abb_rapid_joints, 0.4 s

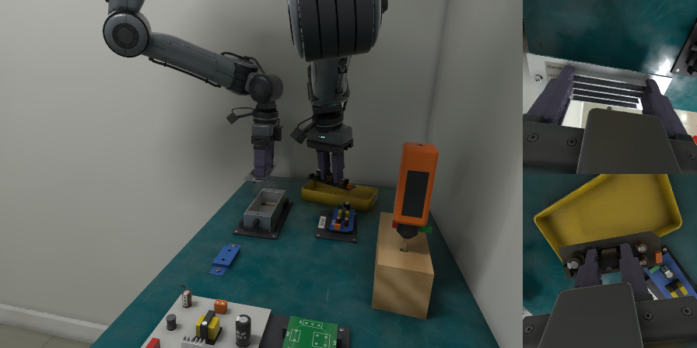R joints 9 4 -52 76 -2 -67 41, 385 28 74, 23 6 -97, 24 -97 0, 25. L joints -11 17 -16 91 -44 -71 16, 303 203 58, 0 0 -100, -71 -70 0, 80. Torso joints 673. Base. Camera -185 -580 326, 50 81 -30, 86 -52 2
T_ROB_R: MoveAbsJ [8.7,4.1,-52.2,75.6,-2.1,-66.9,40.5], vmax, fine, tool0;
T_ROB_R: g_MoveTo 25.4;
T_ROB_L: MoveAbsJ [-10.5,16.9,-16.2,91.0,-43.5,-71.1,16.1], vmax, fine, tool0;
T_ROB_L: g_MoveTo 79.7;
Set_torso [672.9];
Set_base [0.0,0.0,0.0];

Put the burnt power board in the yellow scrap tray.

T_ROB_R: MoveAbsJ [9.5,3.7,-50.8,74.3,-4.6,-65.8,38.8], vmax, fine, tool0;
T_ROB_R: g_MoveTo 0.3;
T_ROB_L: MoveAbsJ [-10.5,16.8,-16.2,91.0,-43.6,-71.2,16.1], vmax, fine, tool0;
T_ROB_L: g_MoveTo 69.7;
Set_base [0.0,0.1,0.0];
